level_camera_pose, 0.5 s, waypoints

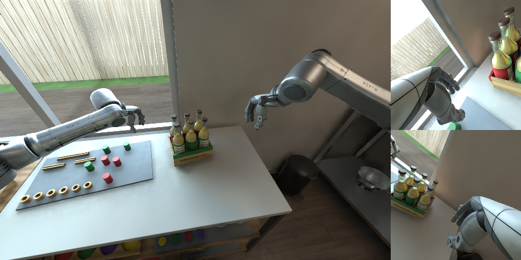R 226 355 461, 0 100 0, -17 0 99, 35, tips 14 25 134, 26 76 136, 7 77 135, -11 44 71. L -292 479 588, 1 100 1, -19 1 -98, 47, tips 13 -19 134, 26 -82 136, 7 -82 135, -11 -43 71. Base. Camera 1487, 0 65 76, 100 0 0
R556589365500600500483500599035t500500500i500500500m500500500r500500500 L427620397501600501481501402047t500500500i500500500m500500500r500500500 B500500500

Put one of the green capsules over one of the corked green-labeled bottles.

Rm500501500 L399642403500600500489500401047i500499500r500500499
